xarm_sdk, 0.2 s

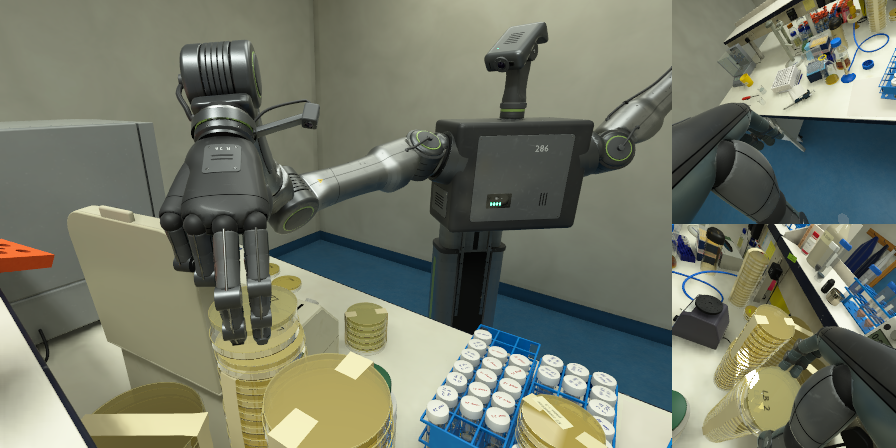R 712 -620 1232, 2 0 -100, 100 9 2, 81, tips 18 7 148, 28 106 149, 7 105 149, -12 48 71, -25 47 64. L 449 407 1340, 0 0 -100, -100 0 0, 114, tips 18 13 147, 25 -124 148, 5 -124 149, -15 -125 145, -33 -123 122. Camera 1041 -558 1421, -94 7 -32, 8 100 -1
right.set_servo_cartesian([711.7, -619.8, 1231.8, 179.1, -0.1, 94.9])
right.set_gripper_position(602)
right.move_thumb(17.9, 6.5, 147.9)
right.move_index(28.4, 105.6, 149.2)
right.move_middle(7.3, 104.8, 148.8)
right.move_ring(-11.5, 47.8, 70.7)
right.move_little(-25.3, 47.2, 64.1)
left.set_servo_cartesian([449.2, 406.7, 1340.4, 179.9, 0.1, -90.0])
left.set_gripper_position(850)
left.move_thumb(17.9, 12.6, 147.0)
left.move_index(25.1, -124.1, 148.4)
left.move_middle(4.8, -124.5, 149.1)
left.move_ring(-14.9, -125.3, 144.6)
left.move_little(-33.4, -122.9, 122.4)

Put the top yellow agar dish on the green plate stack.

right.set_servo_cartesian([711.7, -619.6, 1246.5, 179.1, -0.1, 94.9])
right.set_gripper_position(491)
right.move_thumb(18.0, 13.2, 147.9)
right.move_index(27.9, 103.2, 149.4)
right.move_middle(7.3, 100.7, 148.3)
right.move_ring(-11.6, 48.5, 69.3)
right.move_little(-24.8, 47.0, 63.8)
left.set_servo_cartesian([449.1, 406.8, 1340.4, 180.0, 0.0, -90.0])
